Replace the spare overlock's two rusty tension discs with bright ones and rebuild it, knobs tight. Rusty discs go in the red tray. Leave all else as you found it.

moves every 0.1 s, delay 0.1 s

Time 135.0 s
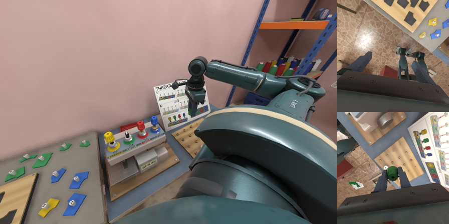C537 R522581355500600501473500596029e589541327 L391561210500600500563500578110e409510137 E449537

R445475475499478501500
R444479474499478501500
R442485473500477500500
R441490472500477500500
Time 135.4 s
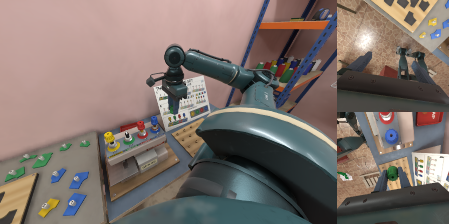C537 R502573345500600501447500585029e576541339 L391561210500600500563500578110e409510137 E449537

R441495472500476500500e437494526
R441498472499476500500
R442500473500477501500
R446502474500479501500e441494507
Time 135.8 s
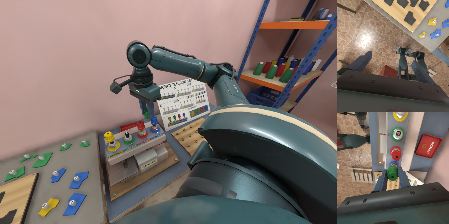C537 R474571332501600501419500558029e542539352 L391561210500600500563500578110e409510137 E449537

R456507478500482501500e455490502
R468514485500487500500
R482519492500492500500
R492518497
